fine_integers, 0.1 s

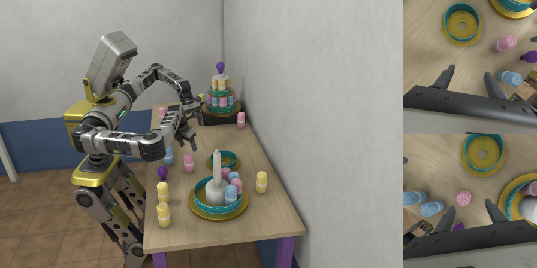R 389 40 958, 15 25 -96, 85 -52 0, 68. L 386 238 961, 25 -29 -92, -75 -66 0, 68. Base. Camera 651 -1176 1707, -14 86 -48, 99 14 -5
38853,3985,95826,-25944,-14510,-3899,6794,38551,23797,96127,26688,-12073,5313,6792,0,0,0

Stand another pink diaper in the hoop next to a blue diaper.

38098,6348,94367,-26402,-14151,-3542,6794,37588,25376,96092,26830,-12051,5183,6792,1,1,1
